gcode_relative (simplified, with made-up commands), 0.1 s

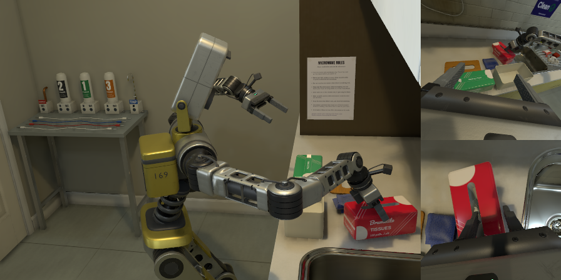R 572 -326 83, 49 -4 -87, -8 -100 0, 52. L 383 87 293, 62 -66 -42, -73 -68 0, 110. Base. Camera -122 -1470 881, 15 91 -38, 98 -19 -8

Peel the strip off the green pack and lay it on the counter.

T1 G91 G1 X-9.2 Y5.2 Z15.0 A0.0 B0.0 C0.8 S52.4
